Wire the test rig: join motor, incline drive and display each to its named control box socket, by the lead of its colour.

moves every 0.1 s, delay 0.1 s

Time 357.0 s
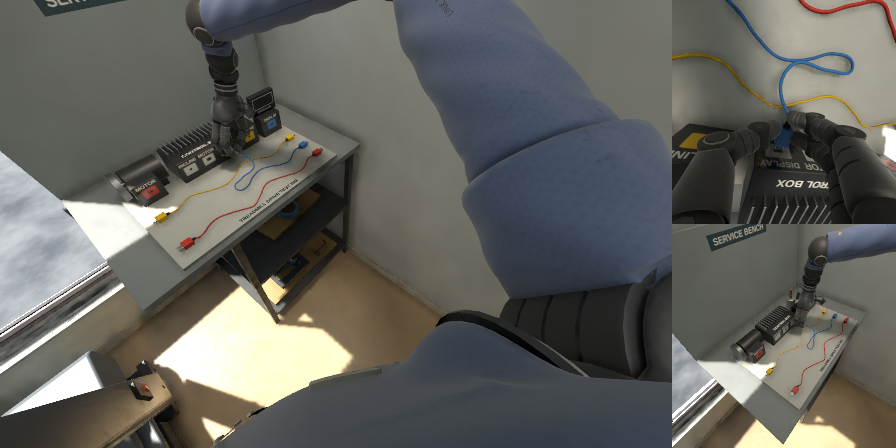C552 R415634426485598486457481412008t500486673i515513676m485519677e522515385

hold
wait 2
R498498499
R496499500
R496500500
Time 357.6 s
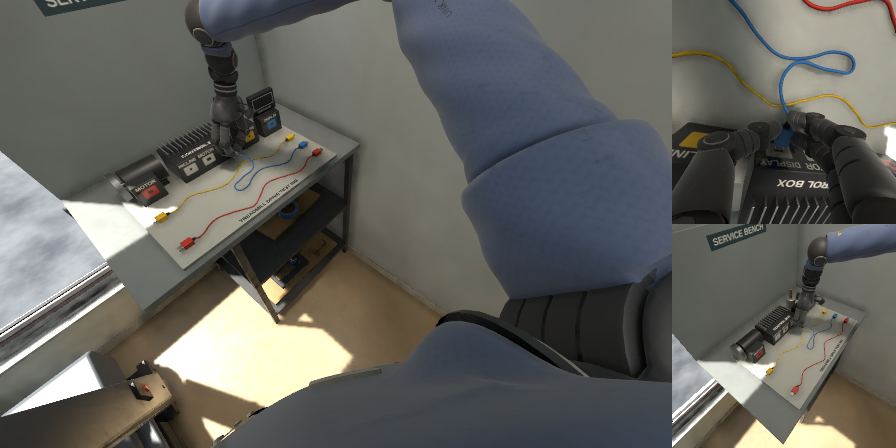C552 R415634426485598487457482412008t500486673i515513676m485519677e521515385

R497500500
R499499500
R500499500
R499499499
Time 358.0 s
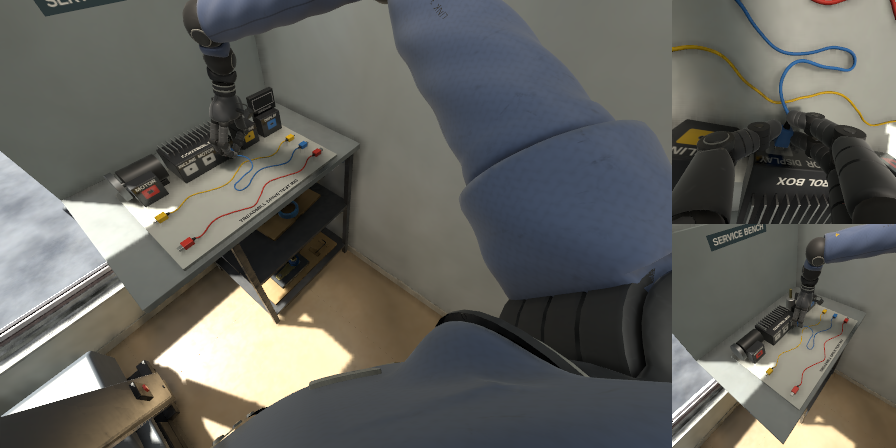C552 R414634427485598487457482412008t500486673i515513676m485519677e520516385

R497499498
R497498499
R497498501
R497498502500500500500
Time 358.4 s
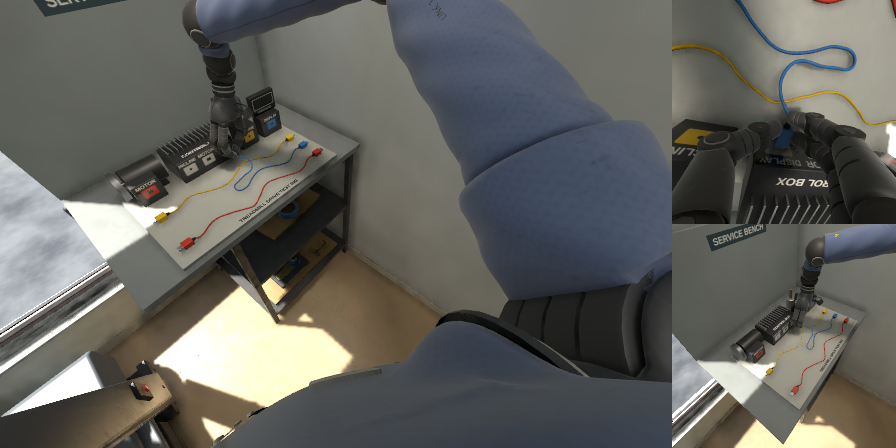C552 R413634427485598487457482412007t500486673i515512676m485519678e519516385

R496498502
hold
hold
hold
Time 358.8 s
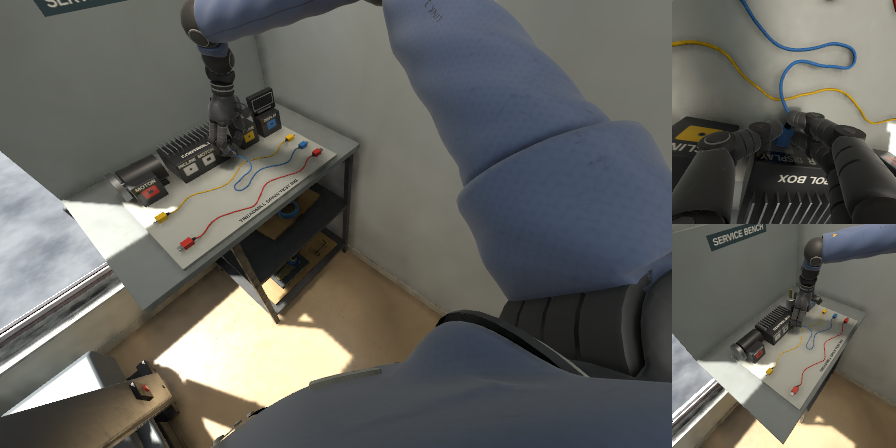C552 R413634427485598486457481412007t500487673i515512676m485520678e518516385

hold
hold
hold
hold
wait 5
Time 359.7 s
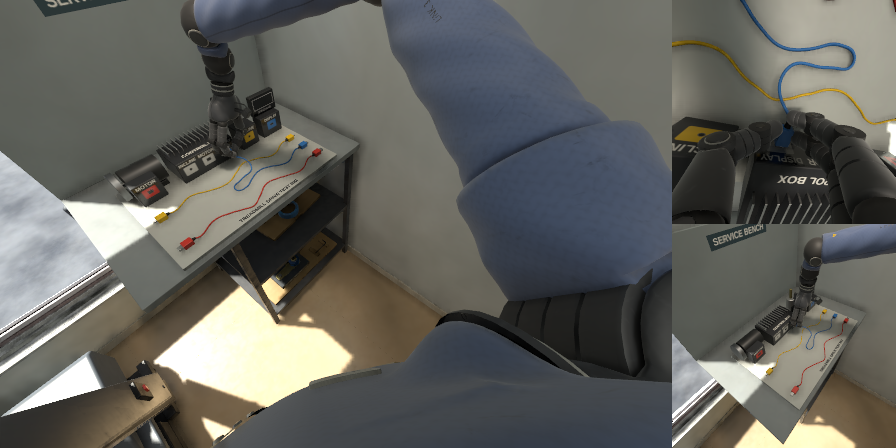C552 R413635427486598486457481412007t500487673i515512676m485520678e517516384

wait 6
R497498502500499500500
R495498503500498500500
R494497504500498501500
R493497505500498501500
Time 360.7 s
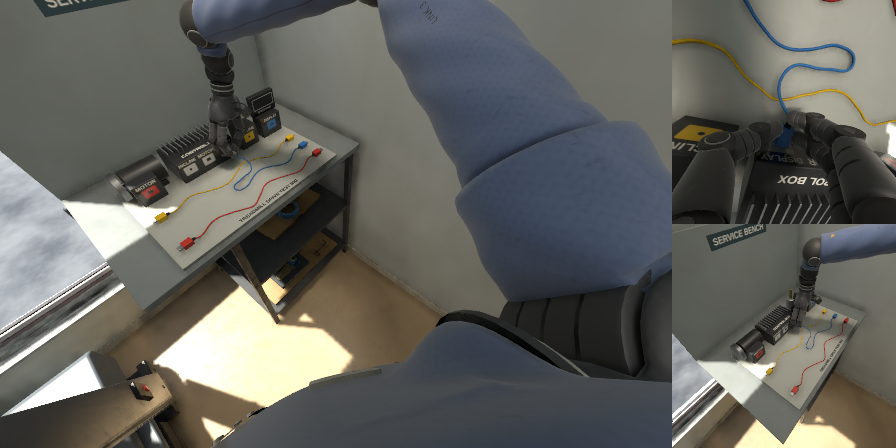C552 R412634428486598485459481411007t500487673i515512676m485520678e515517384

hold
hold
R499497500
R501497498
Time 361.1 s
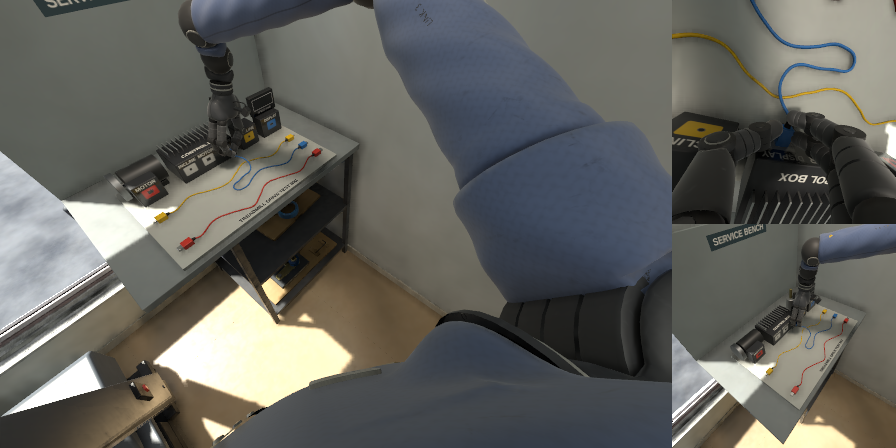C552 R412635428486598484460480410007t500487673i515512676m485520678e514517384

R501497498e502498500
hold
R499497499
R497497500
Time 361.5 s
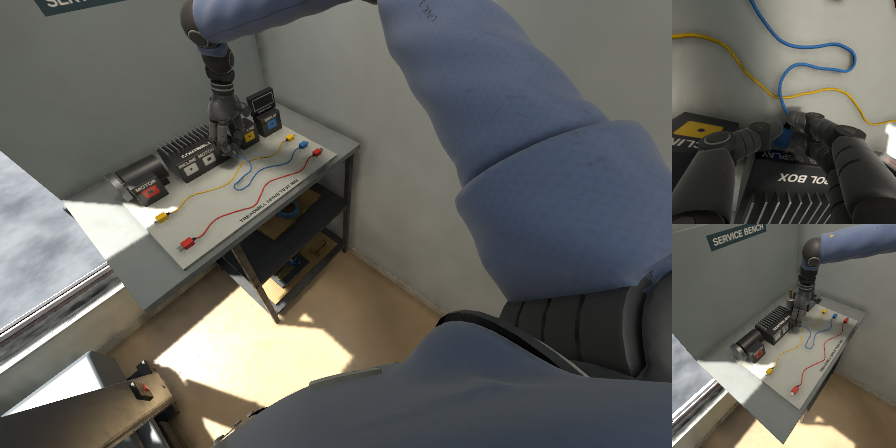C552 R412635428486598485460480410007t500487673i515512676m485520678e516516384

hold
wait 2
Rt500522489i500484492m500476489
Rt500508497i500495498m500488495
Rt500491503i500509502m500502499
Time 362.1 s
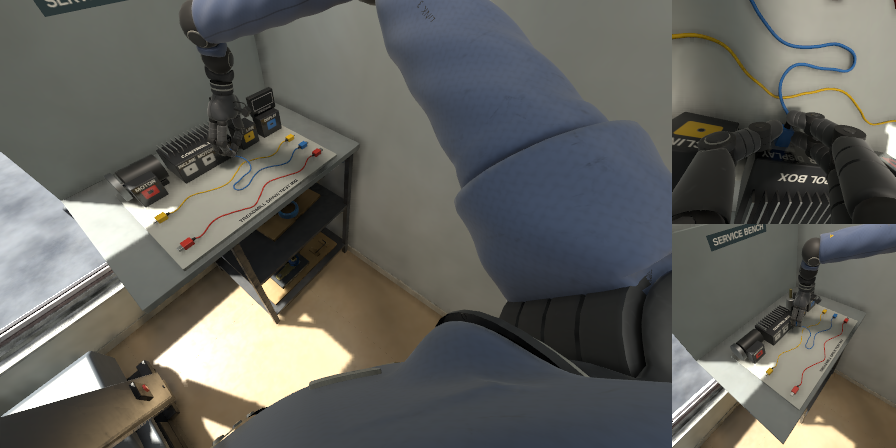C552 R412635428486598485460480410008t500486673i515513676m485520678e515516383

Rt500486504i500514503m500507500
Rt500484503i500514502m500507500
Rt500490501i500512501m500506500
Ri500504500m500502500
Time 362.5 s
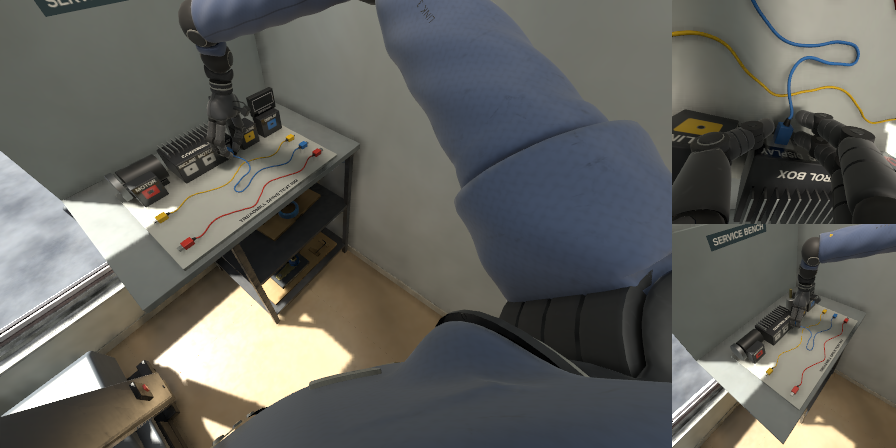C552 R412634428486598485460481410031t500473676i515527678m485526678e515516384

Rt500497501i500499500
hold
hold
R500494498
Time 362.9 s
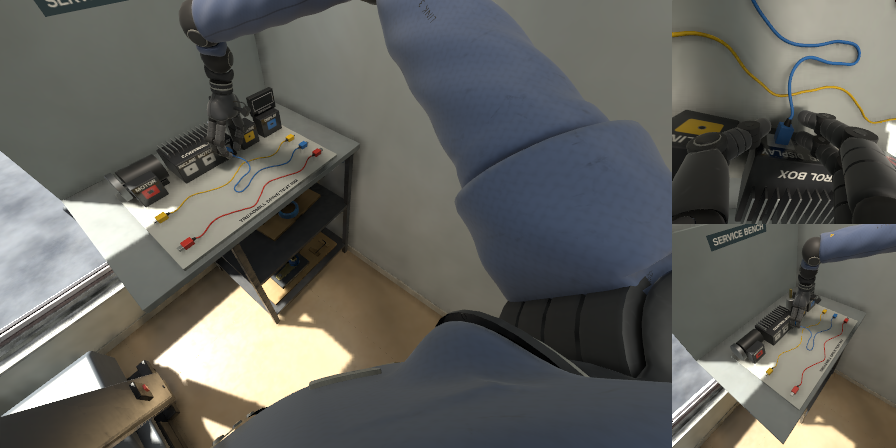C552 R412634429486598485460481411033t500471677i515527678m485527678e515516384

R500485498t500499500
R507476493
R520472482t500501499
R528476476
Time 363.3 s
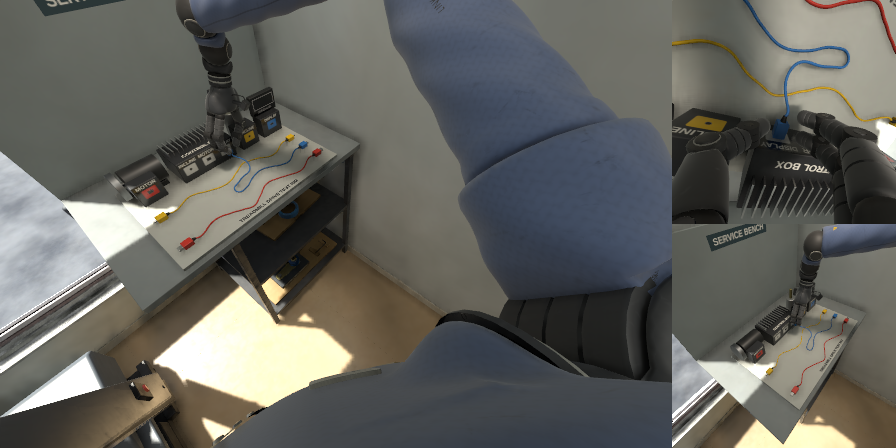C553 R415627425486598485460481410034t500470677i515526678m485527678e522510383

R525485479t500502500
R515495487t500501500
R505499494
hold
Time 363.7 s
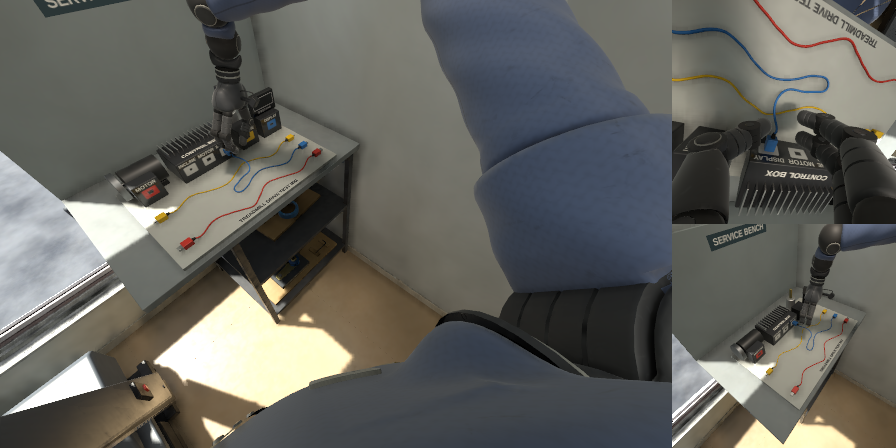C552 R422623420485598485460481410032t500472677i515526678m485527678e530507384

hold
hold
hold
hold
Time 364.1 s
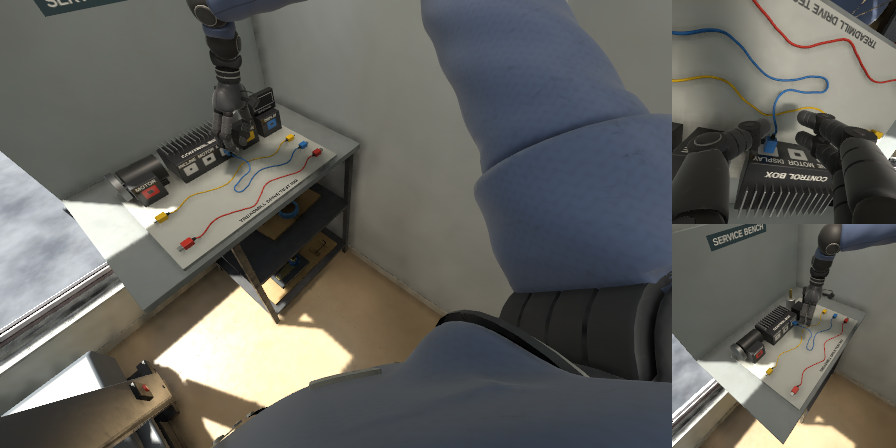C552 R422623420486598485460480410032t500472677i515526678m485527678e531507384

R500499498
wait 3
R500498499
R502499500500502500500
R505499501500505499500e500500500
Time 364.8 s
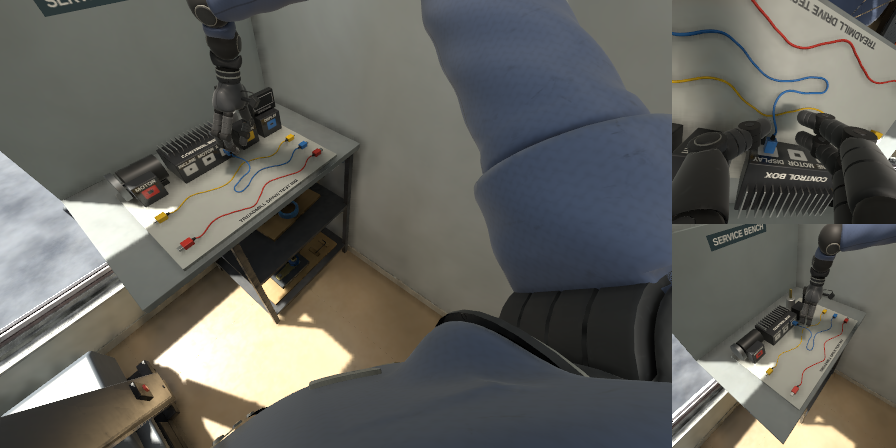C552 R423623420486598485459480411032t500472677i515526678m485527678e531507384

R509500503500508498500e502500500
R512500504500511497500e505501501
R517501506500514497500e509504503
R521501507500517496500e512504503
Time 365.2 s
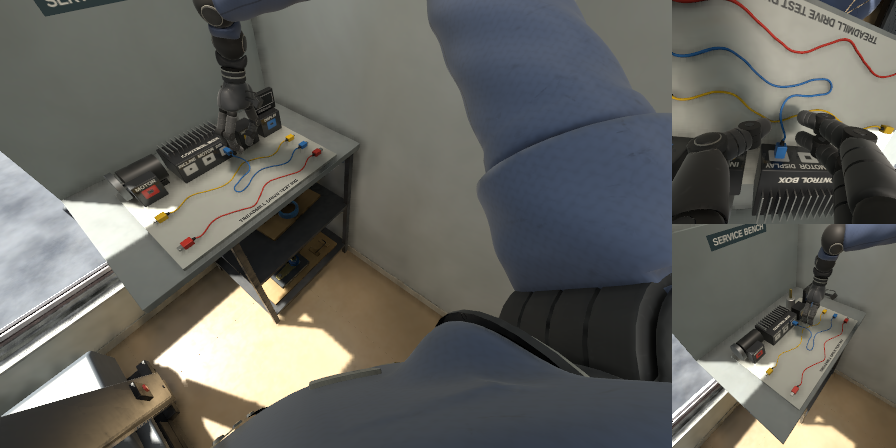C552 R428624422487598487446482418032t500472677i515526678m485527678e535506385

R524502508500519496500e514502502
R526503508500522496500e515502502
R528503509501524495500e517502502
R530503509501525495500e518503502
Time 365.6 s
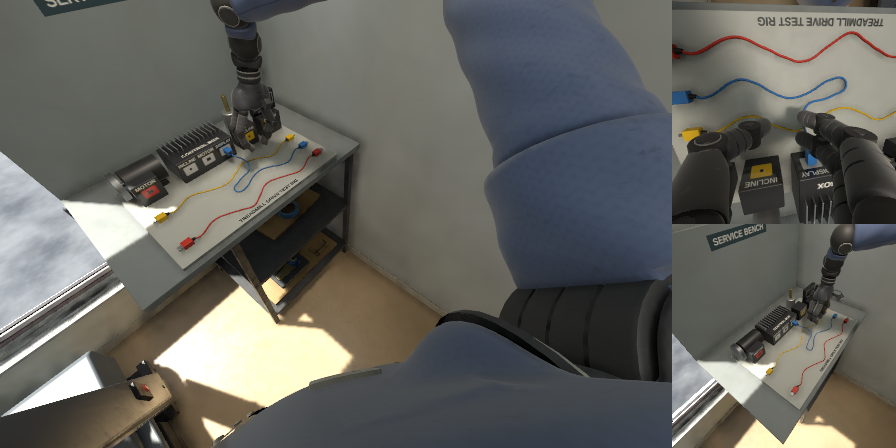C552 R438625426489599491422486439032t500472677i515526678m485527678e542506385

R533503509501527495500e520503502
R534503508501527496500e521503502
R534502508501528496500e521504502
R533503507501528496500e520503501
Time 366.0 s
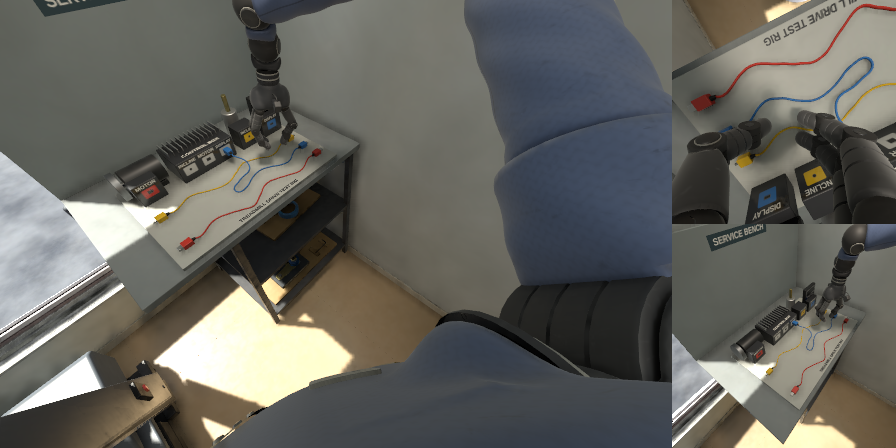C552 R452627430492600495404491473032t500472677i515526678m485527678e552506385

R533503507501527496500e519502500
R531503505502526496500e519503500
R530503504502525497500e518506501
R528503503502523497500e517504500
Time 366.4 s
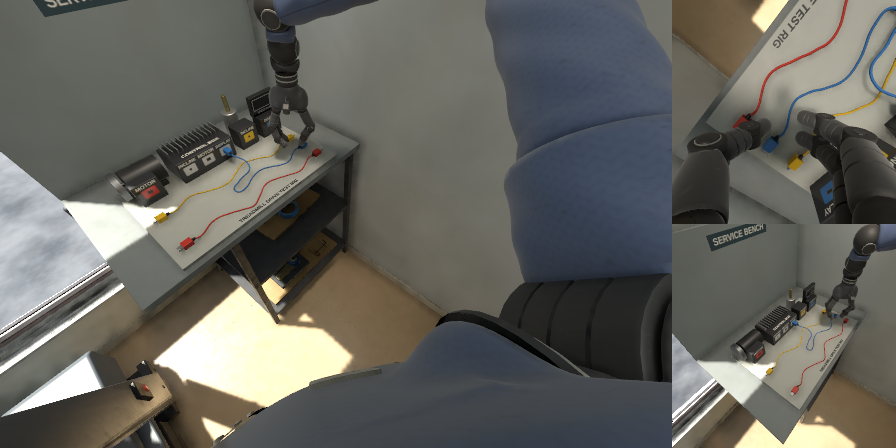C552 R466629433496600500401496511032t500472677i515526678m485527678e561507385

R526502503501521498500e515503500
R522501502501518498500
R519501501502515498500
R514501501502513498500
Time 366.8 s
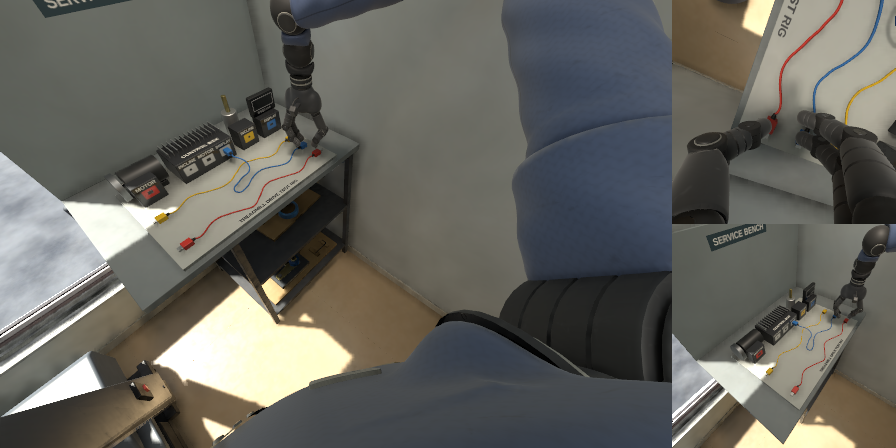C552 R476631435499600502407498538032t500472677i515526678m485527678e568507385

R511500500501510499500e505503500
R507499499500506499500e502502500
R504499499e501501500
R500498499500501500500
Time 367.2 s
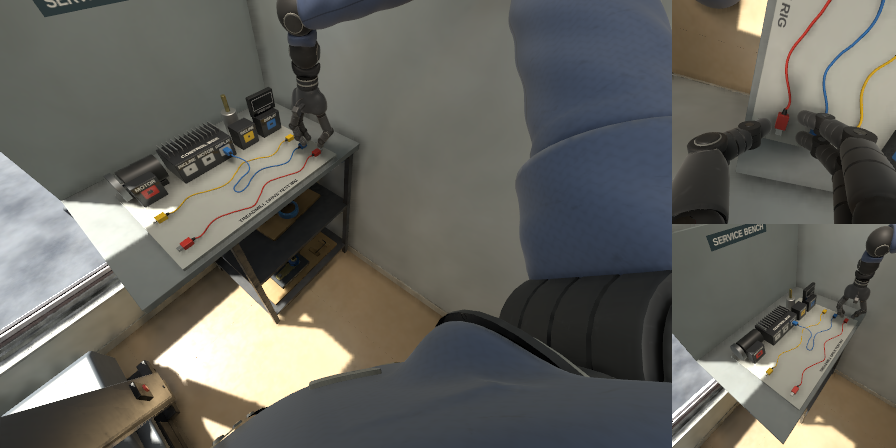C552 R479631435500600503412499547032t500472677i515526678m485527678e570507384

hold
hold
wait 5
R499503499501500500500
R499508498
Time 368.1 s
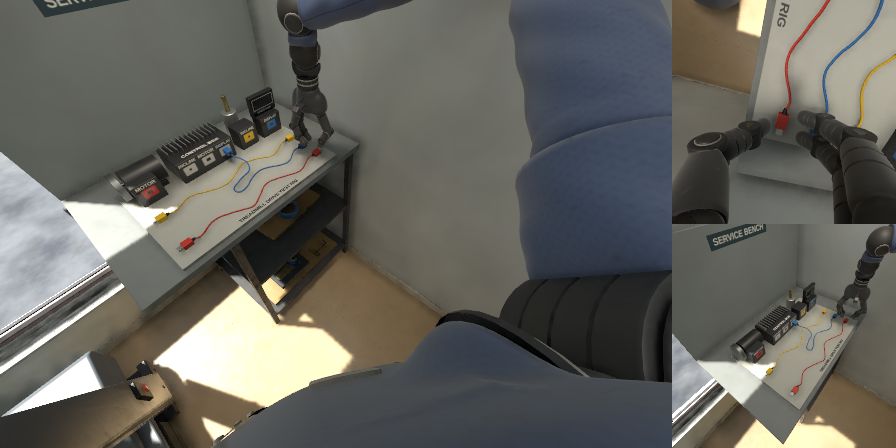C552 R479632436500600503412498547032t500472677i515526678m485527678e570508385

hold
R499501499
hold
hold
hold
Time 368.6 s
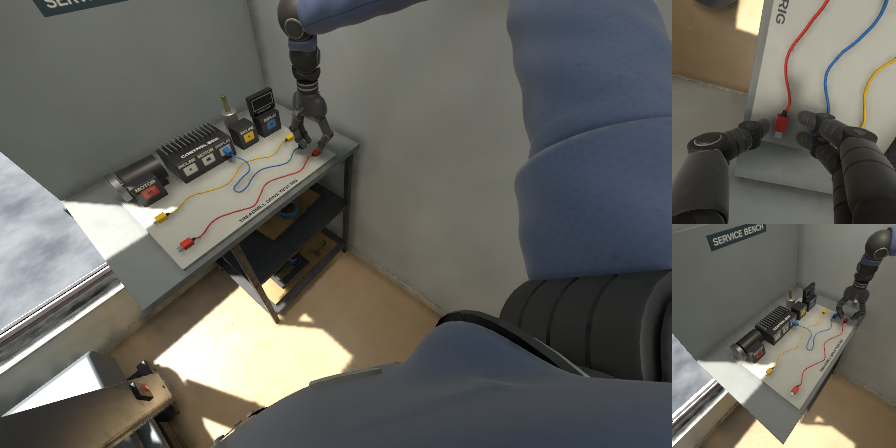C552 R479633435500600504412498547032t500472677i515526678m485527678e570509385

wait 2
R501508498500501499500
R501516498500503499500
R501519498
R500515499
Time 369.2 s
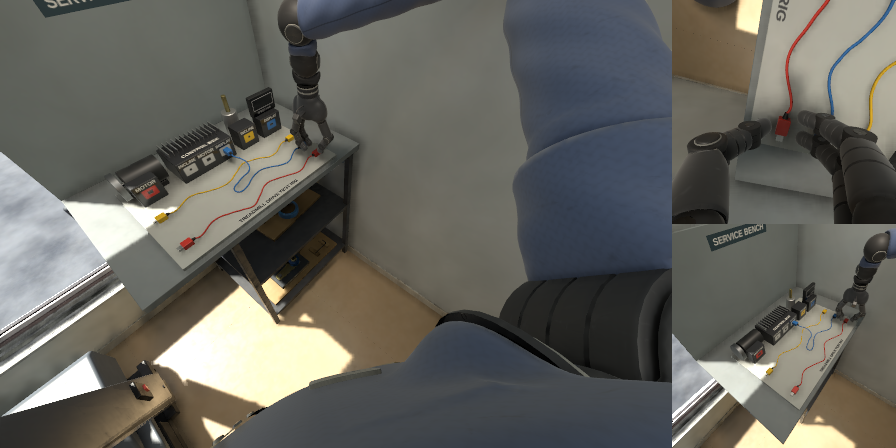C552 R479638435501600503413499549032t500472677i515526678m485527678e569512386

R500514498e498509503
R499511498
R499506498
hold
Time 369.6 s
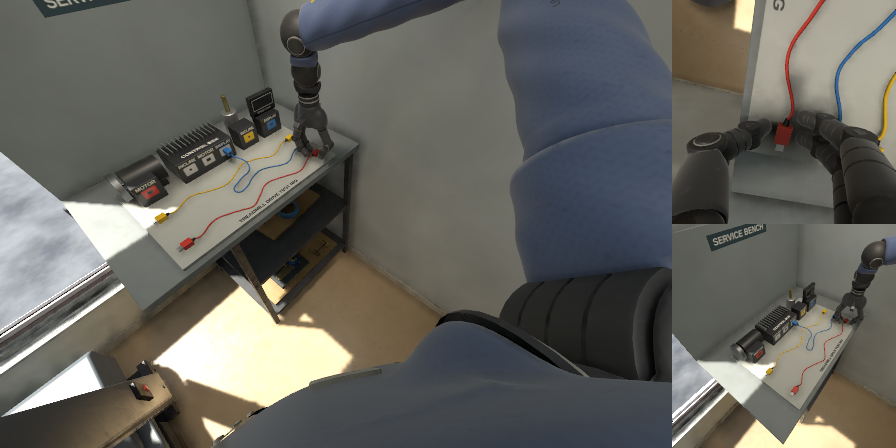C552 R479643436501600503413499550032t500472676i515526678m485527678e568514387

hold
Rt500508500i500493500m500492500
R500506498t500511500i500489500m500488500
Rm500488500
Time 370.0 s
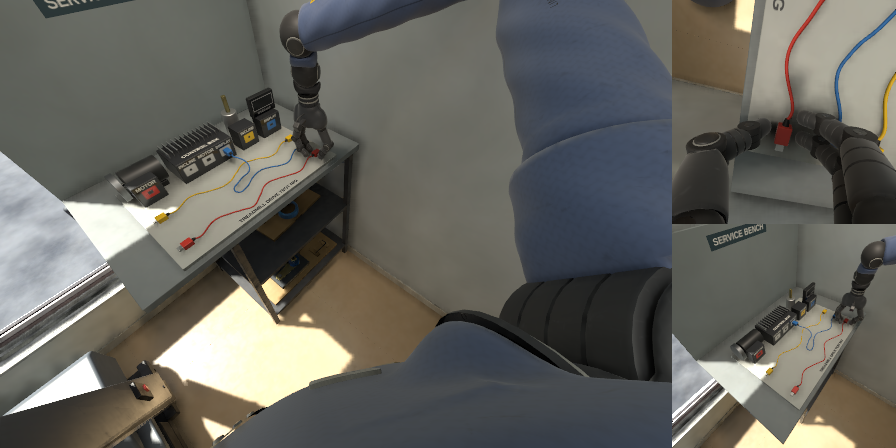C552 R479642436501600503413499550030t500472677i515526678m485524678e568514387

Rt500513500i500487500m500495500
Rt500507499i500493499m500496500
Rt500508499i500492499
Rt500509498i500490498
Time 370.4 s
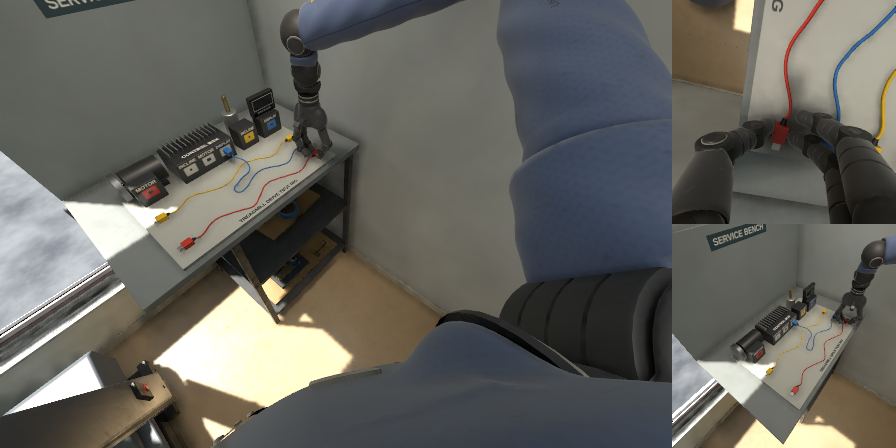C552 R479642436500600503413499550021t500477678i515524680m485515678e568514387

R500508498t500504499i500491499m500499500
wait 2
Ri500491498
hold
Rt500510496i500491497m500494498
Rt500523491i500481493m500484494
Rt500534483i500472488m500476488
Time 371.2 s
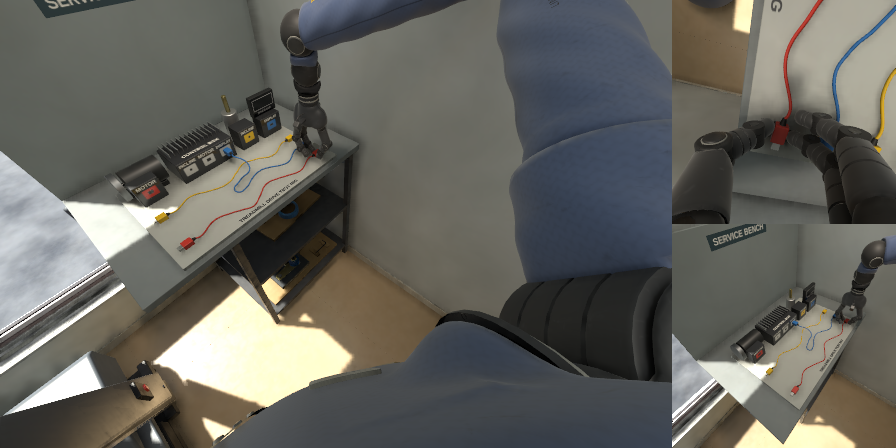C552 R479642436500600503413498550018t500478677i515523679m485514678e568514387

Rt500534482i500472488m500474487
R500501498m500473487
R500493499i500480491
R497482497500495501500t500531484
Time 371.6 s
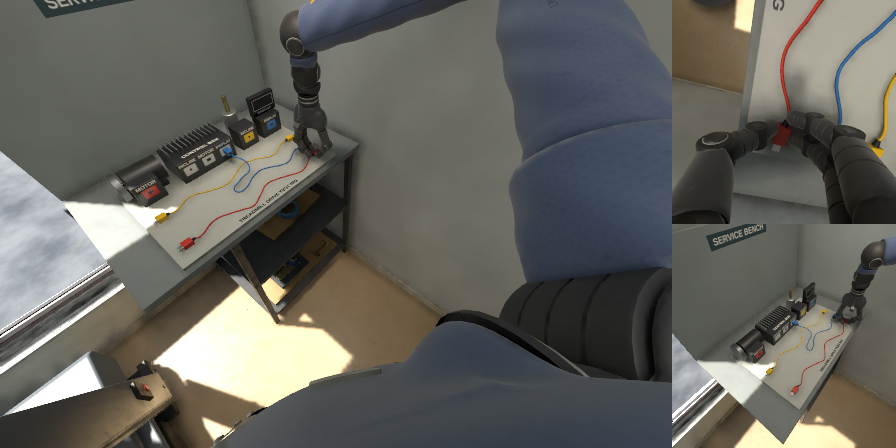C552 R479642436501600503413499549009t500482675i515512676m485515678e568514387

R491472494501485502500
R481470490502478502500e496480494
R472474487502474503500e487483496
R464480485501473503500e482487498
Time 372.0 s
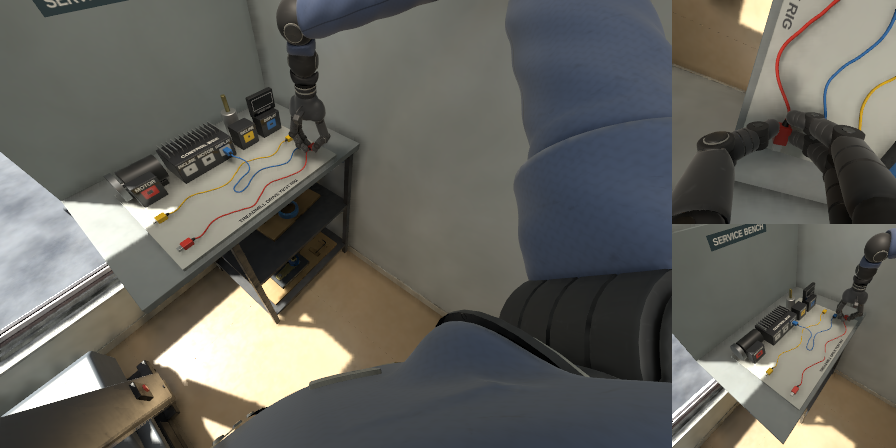C552 R474632433497600505404496529008t500483675i515512676m485516679e567506384

R460485484500474503500e478491499
R456488482500474503500e474493500
R455491481500474503500e473496500
R454492481500475503500e471497500
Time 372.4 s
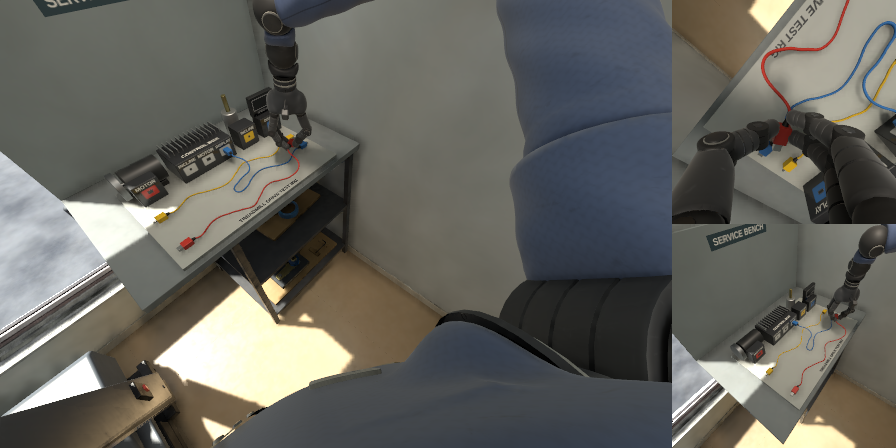C552 R457627426492600503401492490008t500483675i515512676m485516679e558501383

R453495481500475503500e468499500
R452497482500475503500e466500500
R453499482499474503500e464503500
R453502482498474503500e462504499
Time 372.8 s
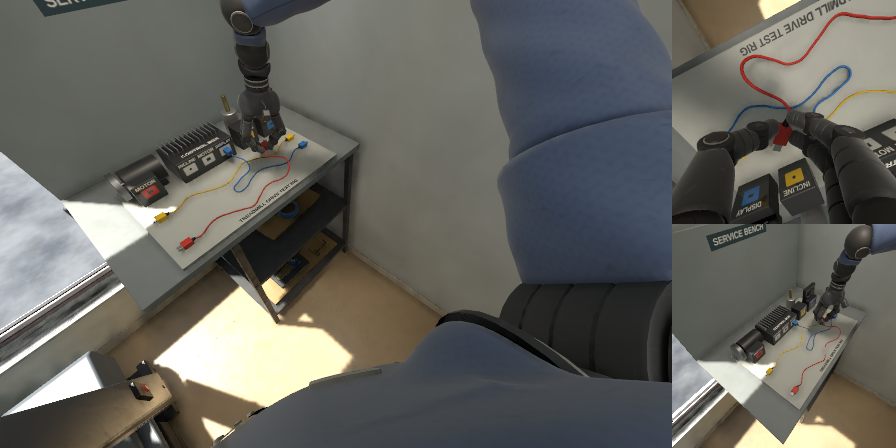C552 R438625419487599499411488455008t500483675i515512676m485516679e543500383

R454504483498474503500e461506499
R456506484498475503500e460507498
R458509486498475503500e459509497
R465511489499477503500e463510496
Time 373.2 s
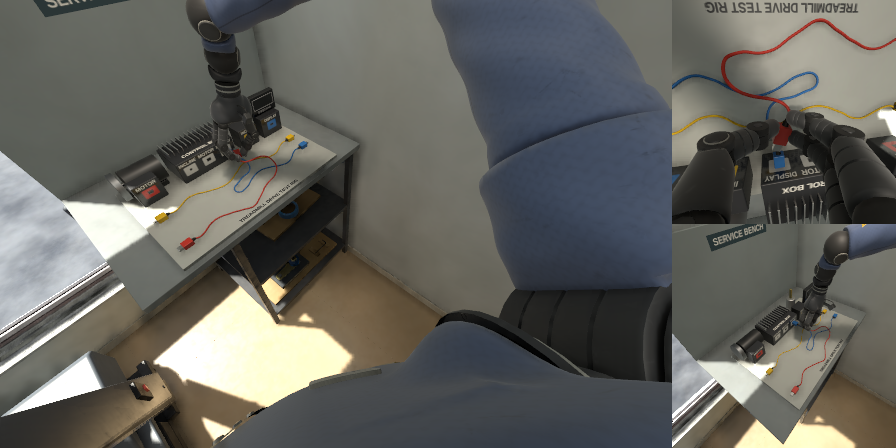C552 R419628412486599491434484426008t500483675i515512676m485516679e526502381

R475511492499481503500
R485509496499486502500
R491507498499491501500
R495505499
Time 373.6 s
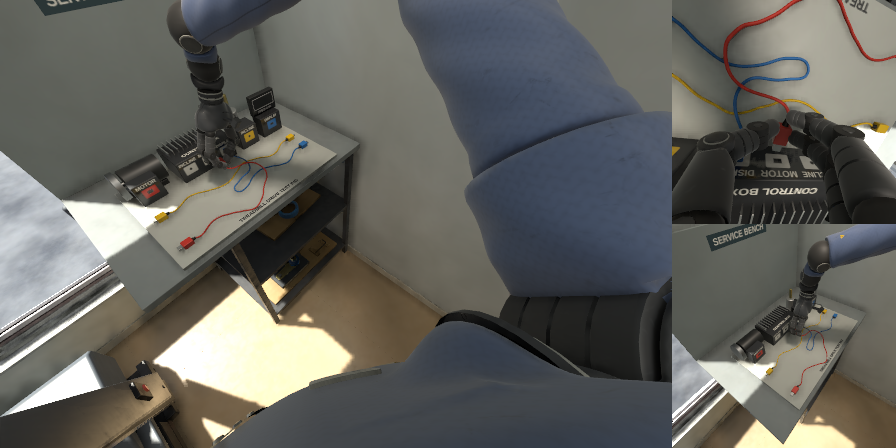C552 R410632410486598485456480413008t500483675i515512676m485516679e517504380

R497503499
R499501500
hold
hold
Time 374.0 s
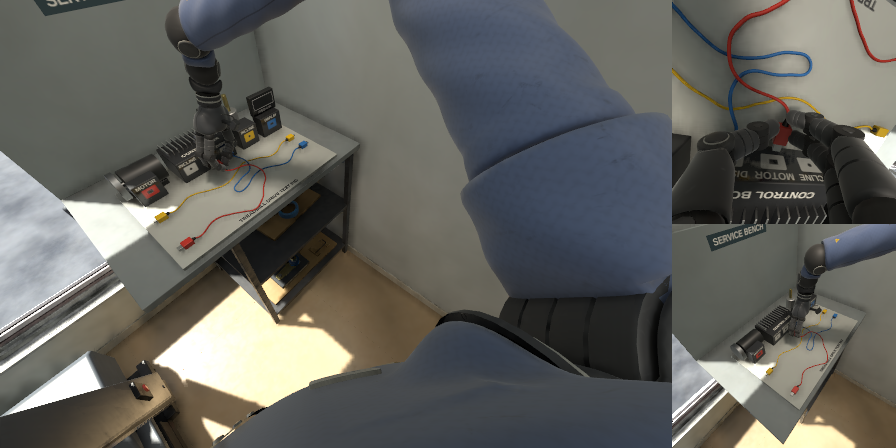C552 R409634410486598485457480412008t500483675i515512676m485516679e516505380

hold
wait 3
R500499499500499500500
hold
hold
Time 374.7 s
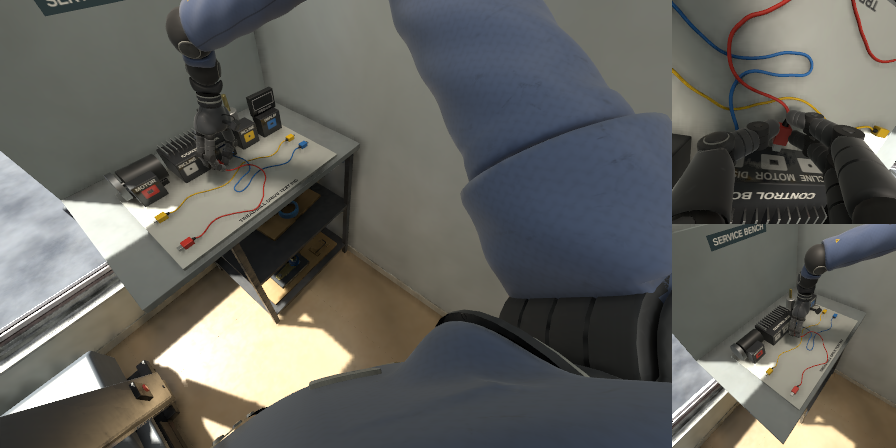C552 R409634410486598485458480412008t500483675i515512676m485516679e516505380

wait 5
Rt500526487i500484492m500474488
Rt500521491i500488495m500478491
hold
Rm500478490
hold
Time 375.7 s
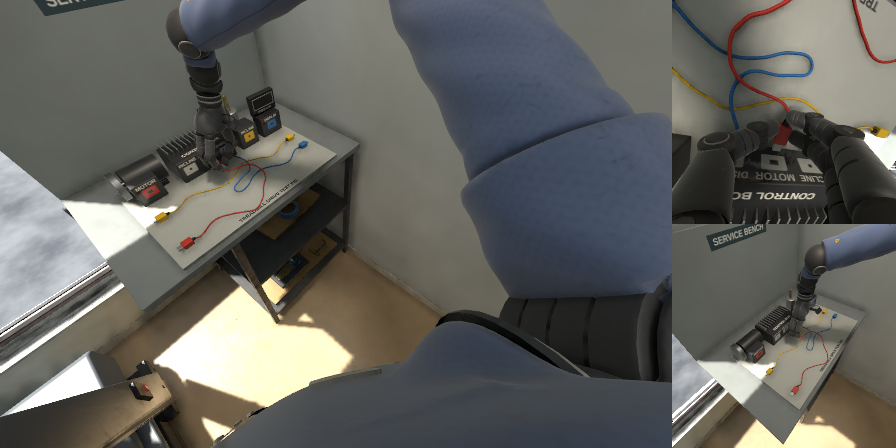C552 R409634410486598485458480412009t500483675i515512676m485516679e516505380

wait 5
R495497501
R491496504501498499500
R489496505
R490497504500498499500t500520491i500489495m500479491
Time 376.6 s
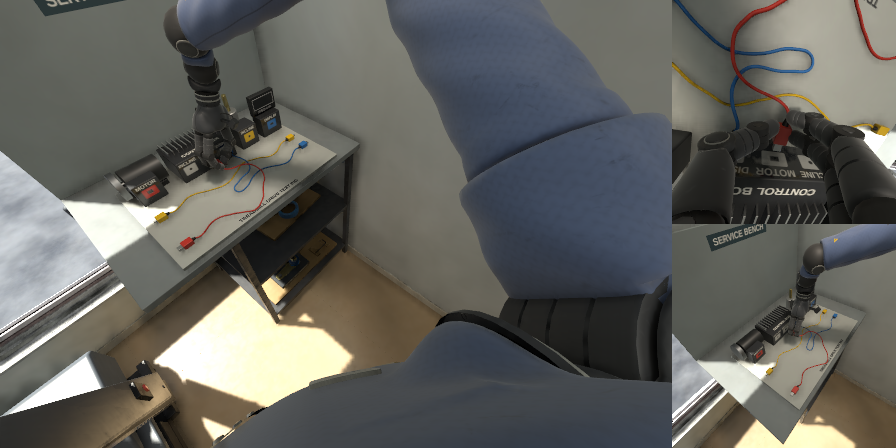C552 R406633411487598485459481411009t500483675i515512676m485516679e512505379

R494499503
R496500501
R498500499
hold
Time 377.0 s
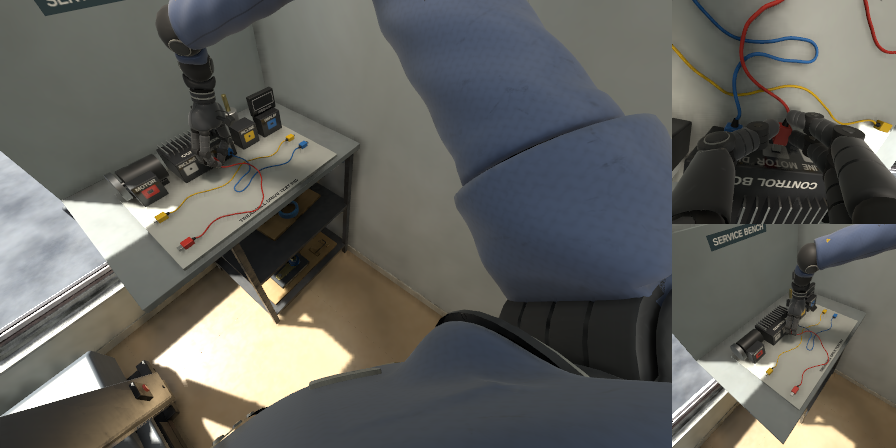C552 R404633413488598484460481410009t500483675i515512676m485516679e509506378

hold
hold
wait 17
R498499500
R497500501e495509502
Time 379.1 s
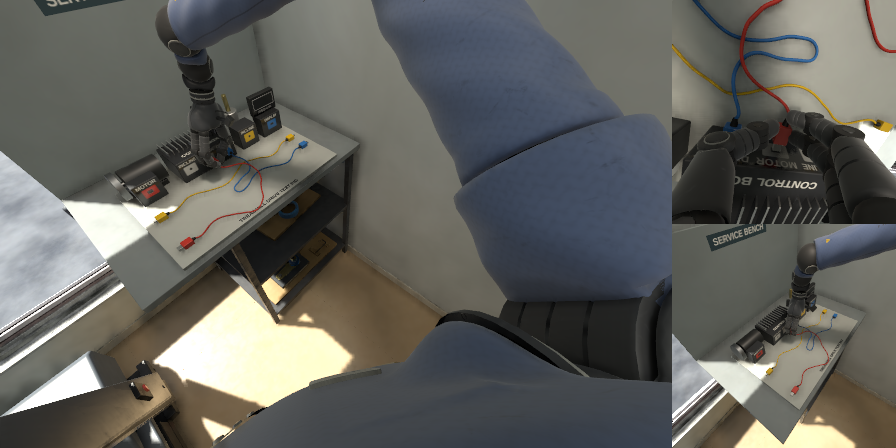C552 R404633413488598484460481410009t500483675i515512676m485516679e509506379

R497501500e496512503
R498501500e497513504
R499500501e496509502
Re496506501
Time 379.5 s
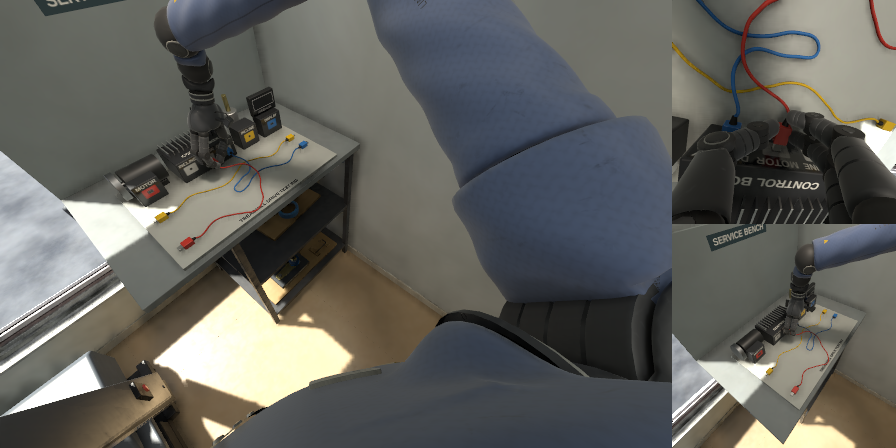C552 R403634414488598484460480410009t500483675i515512676m485517679e509509380

R498499499t500523489i500486494m500476489
R497499499t500526487i500484492m500474487
R496498500t500529485i500481491m500471486
R496498502
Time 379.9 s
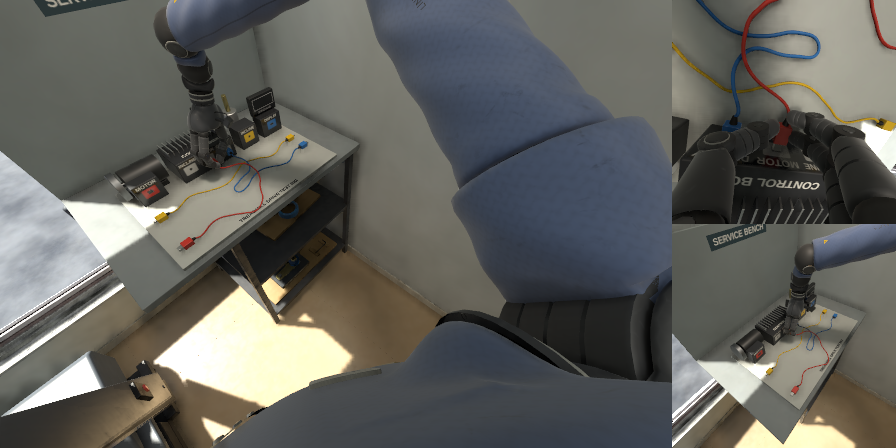C552 R403634414488598484460481411009t500483675i515512676m485516679e508509380

R495498503
R494498503
R494498503
R494499503
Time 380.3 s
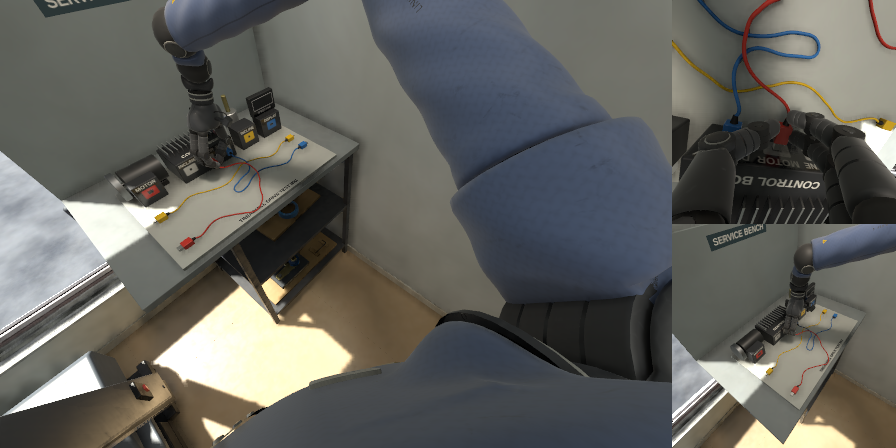C552 R403634414489598484460480411008t500484675i515513676m485517680e507510380

hold
Rt500527486i500482492m500471487
R494498503
hold
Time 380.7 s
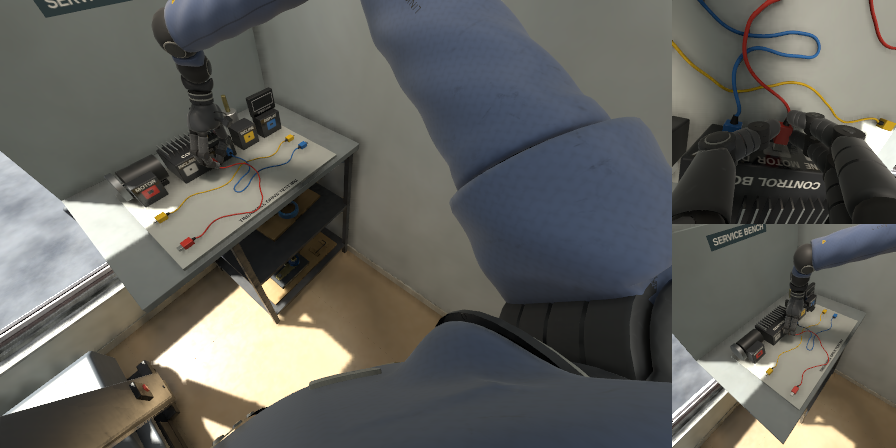C552 R403634414489598484460480411008t500484675i515513676m485517680e506510380

hold
R496498500t500525487i500482492m500472487
R499498498
R499497499
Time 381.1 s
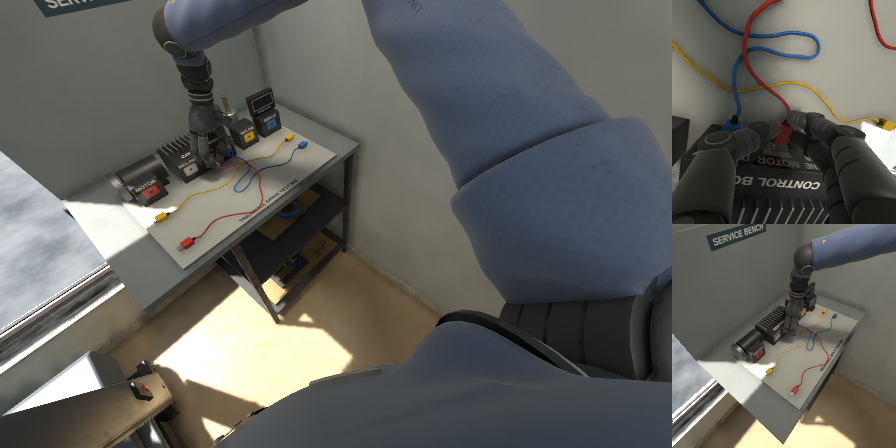C552 R403634414488598484460481410008t500484675i515513676m485517680e508510380

hold
R498496499
R498496499
R499497500
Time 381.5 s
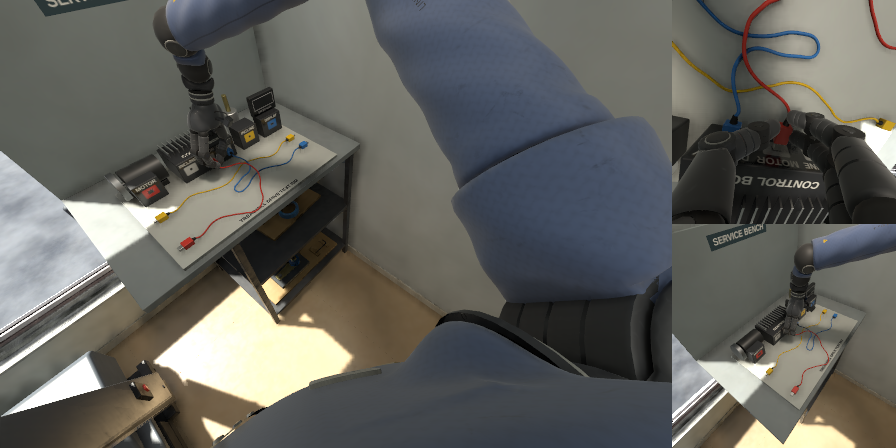C552 R403634414488598484460481411008t500484675i515513676m485517680e509509380

R499498501
R498500500
R498500499
R498499497
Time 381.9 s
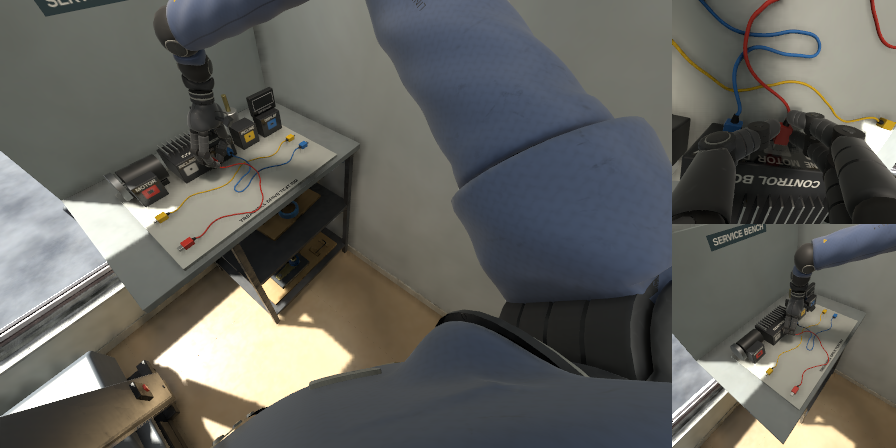C552 R403634414488598484460481410008t500484675i515513676m485517680e509510380

R498497497
R497497499
R497498501
R496498502
